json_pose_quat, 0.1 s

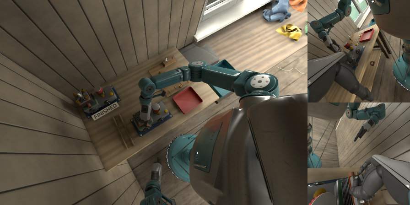R 440 -49 181, 0 1 -100, -18 98 1, 13, tips 18 27 107, 18 66 108, 7 43 72. L 280 183 173, 0 0 -100, -34 94 0, 64, tips 15 7 124, 15 -100 125, 7 -44 75. Base. Camera 303 118 993, 16 -31 -94, -92 -39 -3
{"right": {"position": [0.440, -0.049, 0.181], "rotation": [0.001, -0.090, 0.996, 0.005], "gripper": 0.013, "thumb": [0.018, 0.027, 0.107], "index": [0.018, 0.066, 0.108], "middle": [0.007, 0.043, 0.072]}, "left": {"position": [0.280, 0.183, 0.173], "rotation": [0.000, 0.175, -0.985, 0.000], "gripper": 0.064, "thumb": [0.015, 0.007, 0.124], "index": [0.015, -0.100, 0.125], "middle": [0.007, -0.044, 0.075]}, "base": [0.000, 0.000, 0.000]}

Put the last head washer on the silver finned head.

{"right": {"position": [0.440, -0.049, 0.183], "index": [0.018, 0.067, 0.108], "middle": [0.007, 0.044, 0.074]}, "left": {"gripper": 0.065, "index": [0.015, -0.101, 0.125]}}
